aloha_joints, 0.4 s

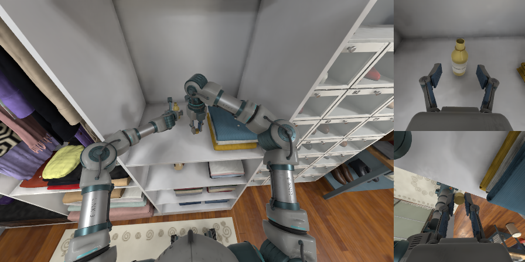R joints 119 18 -90 72 -67 106 -143, 511 -67 185, 1 0 -100, 35 -94 1, 22. L joints 110 12 -117 67 -128 38 -103, 784 41 92, 89 -13 -43, -15 -99 -1, 75. Torso joints 434. Base. Head -8 46. Camera 76 -11 624, 69 -9 -72, -13 -99 0
[1.913, 0.216, -2.048, 1.164, -2.241, 0.669, -1.790, 0.78, 2.077, 0.306, -1.568, 1.260, -1.171, 1.848, -2.490, 0.23, 0.434, 0.000, 0.000, 0.000, -0.131, 0.794]

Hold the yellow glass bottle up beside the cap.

[1.807, 0.080, -2.045, 0.831, -2.089, 0.552, -2.000, 0.78, 2.078, 0.306, -1.568, 1.261, -1.170, 1.849, -2.489, 0.00, 0.434, 0.000, 0.000, 0.000, -0.131, 0.794]
